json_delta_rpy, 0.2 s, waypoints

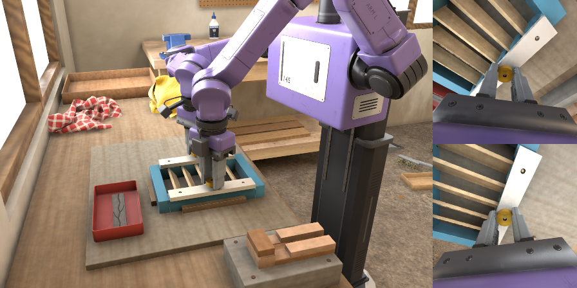R 445 -21 876, 0 0 -100, 32 -95 0, 27. L 478 132 876, 0 0 -100, -32 95 0, 27. Base. Camera 813 788 1309, -42 -80 -42, -88 47 -1

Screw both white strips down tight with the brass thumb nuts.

{"right": {"position": {"x": 0.3, "y": 0.0, "z": -0.1}, "rotation": {"roll": 0.0, "pitch": 0.0, "yaw": -34.5}, "grip": 0.20}, "left": {"position": {"x": -0.9, "y": 0.0, "z": -0.1}, "rotation": {"roll": 0.0, "pitch": 0.0, "yaw": -34.5}, "grip": 0.20}}
